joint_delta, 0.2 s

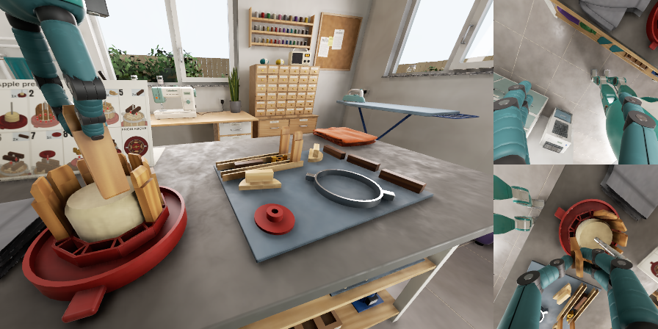R joints 98 46 -70 103 96 -90 67, 433 -56 1033, 7 2 -100, 98 20 8, 8, tips 0 -13 145, 12 13 147, -12 12 146. L joints 98 112 -58 120 -58 108 -52, 275 392 1181, 0 0 -100, 0 -100 0, 126, tips 0 75 145, 12 -74 147, -12 -74 147. Torso joints 484. Base. Head -42 26. Camera 176 -62 1071, 67 -61 -44, -67 -74 0

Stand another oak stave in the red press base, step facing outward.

R463492480512458530505492t500519490i500485493m500484493 B500500500 E500500
